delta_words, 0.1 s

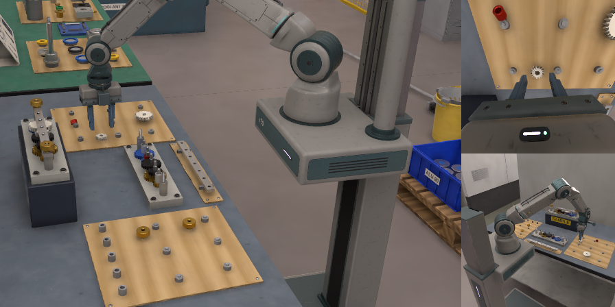R -333 823 1745, 0 100 0, 91 0 41, 46. Base. Camera 870, 2 46 89, 100 -5 0

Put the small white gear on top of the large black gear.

R left 1 down 5 ccw 2 B500500500
